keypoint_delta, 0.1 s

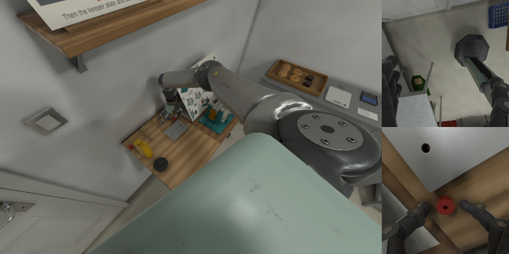R -111 742 574, 1 100 1, -92 1 -40, 40, tips 0 -29 145, 23 101 130, 0 28 146, -23 103 129. L -520 191 -151, 2 100 1, 81 -2 59, 126, tips 0 76 145, 23 -74 147, 0 -74 147, -23 -74 147. Base. Head -36 56. Camera 767, 0 83 55, 100 0 0

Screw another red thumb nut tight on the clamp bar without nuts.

R500501499505500502497500499t500500500i500501499m500500501r500500500 L501500500499500500499499500 B500500500 E501500
